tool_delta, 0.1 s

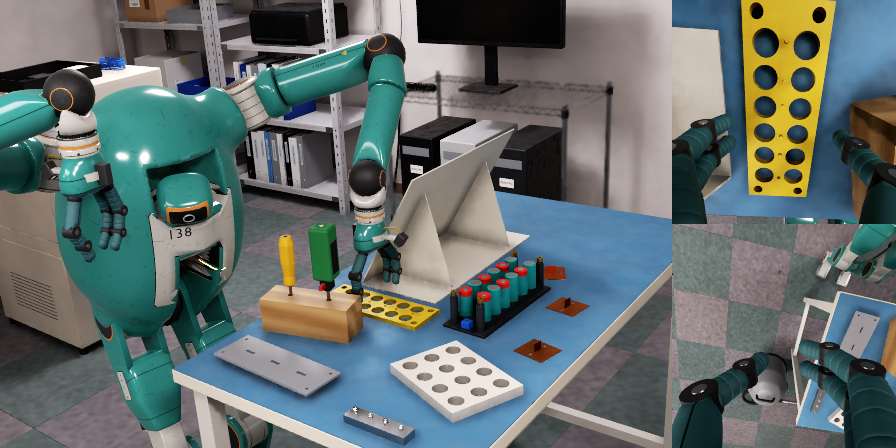R -402 460 1202, 0 100 0, 42 0 91, 28, tips 0 -23 146, 12 22 147, -12 22 147. L 19 743 1584, 0 100 0, -63 0 -78, 96, tips 0 57 146, 12 -56 146, -12 -56 147. Base. Camera 793, -3 35 93, 100 8 0

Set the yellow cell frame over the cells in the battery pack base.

R500500500500500500499t500501500i500500500m500500500 L501499501500500500501t500501500i500500501m500500500 B500500500
